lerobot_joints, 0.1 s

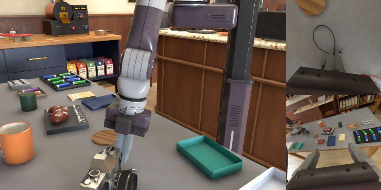R joints 16 -13 72 116 -84 -60 -167, 306 -58 320, 36 79 -50, 87 -47 -12, 94. L joints 83 67 41 38 17 29 -6, 150 664 40, 15 6 -99, -99 -3 -15, 5. Torso joints 869. Camera -37 1160 375, 25 -91 -33, -96 -26 0
{"right_j1.pos": 15.7, "right_j2.pos": -13.3, "right_j3.pos": 72.5, "right_j4.pos": 116.5, "right_j5.pos": -84.0, "right_j6.pos": -59.6, "right_j7.pos": -166.8, "right_grip.pos": 100, "left_j1.pos": 83.1, "left_j2.pos": 67.4, "left_j3.pos": 41.4, "left_j4.pos": 38.2, "left_j5.pos": 17.1, "left_j6.pos": 29.2, "left_j7.pos": -5.6, "left_grip.pos": 5, "t1.pos": 868.9}

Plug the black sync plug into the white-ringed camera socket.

{"right_j1.pos": 15.8, "right_j2.pos": -13.3, "right_j3.pos": 72.5, "right_j4.pos": 116.5, "right_j5.pos": -84.0, "right_j6.pos": -59.7, "right_j7.pos": -166.8, "right_grip.pos": 100, "left_j1.pos": 82.6, "left_j2.pos": 69.3, "left_j3.pos": 39.6, "left_j4.pos": 36.9, "left_j5.pos": 16.6, "left_j6.pos": 30.1, "left_j7.pos": -4.6, "left_grip.pos": 0, "t1.pos": 868.9}
